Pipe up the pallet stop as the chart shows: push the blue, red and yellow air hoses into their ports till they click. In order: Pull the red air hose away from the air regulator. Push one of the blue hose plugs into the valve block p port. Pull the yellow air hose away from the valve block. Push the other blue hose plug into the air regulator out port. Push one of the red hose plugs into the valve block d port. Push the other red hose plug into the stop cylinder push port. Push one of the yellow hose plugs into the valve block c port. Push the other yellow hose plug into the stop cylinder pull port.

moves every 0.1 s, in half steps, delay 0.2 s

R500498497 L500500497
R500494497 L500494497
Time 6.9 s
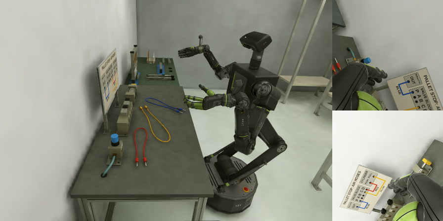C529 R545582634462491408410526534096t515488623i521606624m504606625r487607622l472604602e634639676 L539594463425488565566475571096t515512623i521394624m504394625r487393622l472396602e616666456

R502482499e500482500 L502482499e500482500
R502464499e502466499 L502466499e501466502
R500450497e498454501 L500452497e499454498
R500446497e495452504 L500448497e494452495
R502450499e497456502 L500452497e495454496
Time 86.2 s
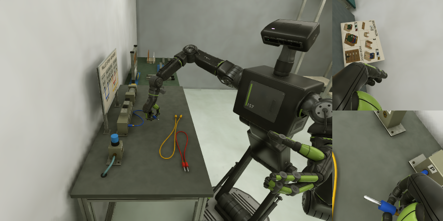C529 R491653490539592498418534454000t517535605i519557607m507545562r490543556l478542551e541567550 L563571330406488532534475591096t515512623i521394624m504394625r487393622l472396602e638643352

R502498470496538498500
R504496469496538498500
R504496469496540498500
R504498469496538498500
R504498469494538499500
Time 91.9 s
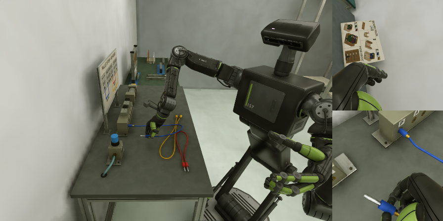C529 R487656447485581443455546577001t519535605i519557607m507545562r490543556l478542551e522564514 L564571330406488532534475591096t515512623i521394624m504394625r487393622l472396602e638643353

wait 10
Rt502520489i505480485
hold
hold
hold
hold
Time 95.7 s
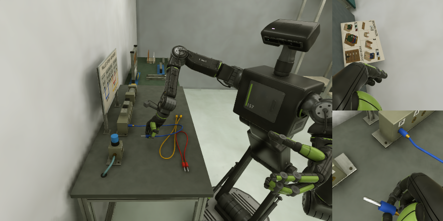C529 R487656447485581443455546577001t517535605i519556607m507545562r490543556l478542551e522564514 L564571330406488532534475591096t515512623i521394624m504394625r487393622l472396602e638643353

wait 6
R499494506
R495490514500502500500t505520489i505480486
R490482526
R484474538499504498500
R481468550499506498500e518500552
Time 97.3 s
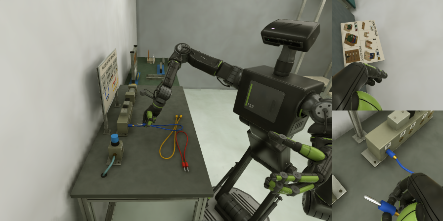C529 R480646465482580443460547579001t518535605i519556607m507545562r490543556l478542551e531563535 L564571330406488532534475591096t515512623i521394624m504394625r487393622l472396602e638643353

R505464588500510500500
R514472583499508498500
R522480574499506498500
R530488561498504501500
R533496545498504501500
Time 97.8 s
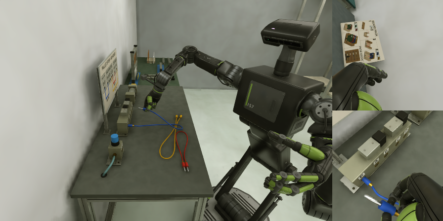C529 R480637488477579443466548581001t518535605i519556607m507545562r490543556l478542551e546575556 L564571330406488532534475591096t515512623i521394624m504394625r487393622l472396602e638643353

R535502531500502500500e544588527
R539508518500498500500e538592513
R541512501499494498500e534592504
R546514487499490498500e527588492
R545512470498486501500e518580484
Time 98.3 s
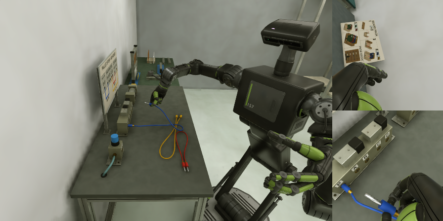C529 R489637498476578442466549580001t519535605i519556607m507545562r490543556l478542551e558600563 L563571330406488532534475591096t515512623i521394624m504394625r487393622l472396602e638643353

R542508462498486501500e509572475
R533502461499486498500e498556474
R526498465499488498500e493542475
R518498471500490500500e493532478
R514498479500492500500e495524481
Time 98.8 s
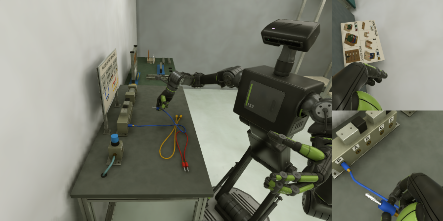C529 R499640490483577439457550575001t519535605i519556606m507545562r490543556l478542551e560618557 L564571330406488532534475591096t515512623i521394624m504394625r487393622l472396602e638644352

R510498487e497516487
R505498494
R503498498
hold
hold
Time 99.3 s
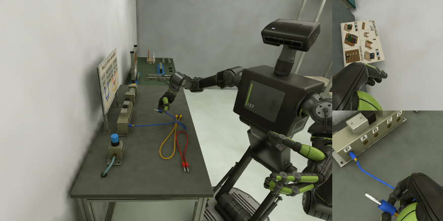C529 R501640485486577438454550573001t519535605i519556606m507545562r490543556l478542551e559622554 L564571330406488532534475591096t515512623i521394624m504394625r487393622l472396602e638643353

hold
hold
R500494490t502521488e490488503
R497492480e477474503
R491500462e461470492
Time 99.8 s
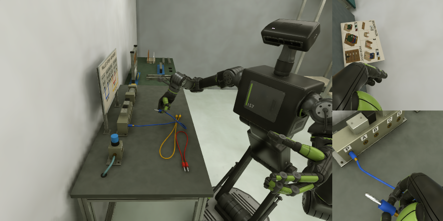C529 R501640485486577438454550573001t519535605i519556606m507545562r490543556l478542551e558621554 L564571330406488532534475591096t515512623i521394624m504394625r487393622l472396602e638643353

R485512441501504502500
R478522423500512503500
R477528409500518503500
R477532402500522503500
R475532403501522504500
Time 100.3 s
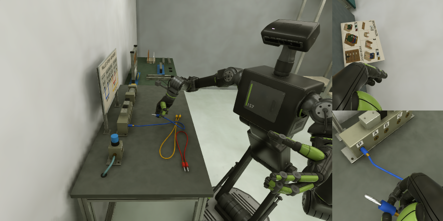C529 R497643470482577439458550576001t518535605i519556607m507545562r490543556l478542551e545624540 L563571330406488532534475591096t515512623i521394624m504394625r487393622l472396602e638643352

R472534408501522504500
R465540413501522504500
R456546420501522504500
R450550430499522506500
R449548448498518504500
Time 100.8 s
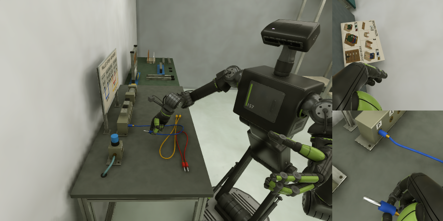C529 R487653444468577445473548583001t517535605i519556607m507545562r490543556l478542551e537634510 L564571330406488532534475591096t515512623i521394624m504394625r487393622l472396602e638643352

R453542468500512503500
R465530484498508501500
R478520494
R488508501
R497500502500500500500
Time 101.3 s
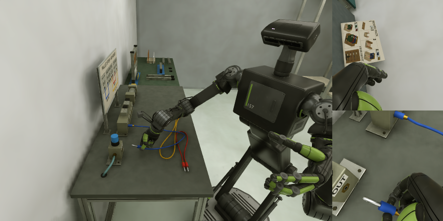C529 R475664433460576449483548586001t517535605i519556607m507545562r490543556l478542551e537635498 L564571330406488532534475591096t515512623i521394624m504394625r487393622l472396602e638643352

hold
hold
R498502501500500497500
R496504501499502493500
R492504499499504486500
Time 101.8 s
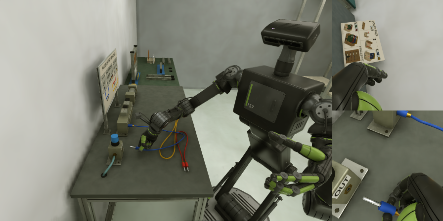C529 R474665433460576449483548586001t517535605i519556607m507545562r490543556l478542551e536635497 L564571330406488532534475591096t515512623i521394624m504394625r487393622l472396602e638643352

R492502499500504480500
R492502499502504476500
R489502499502506473500
R486500498501506472500
R484496499499504473500
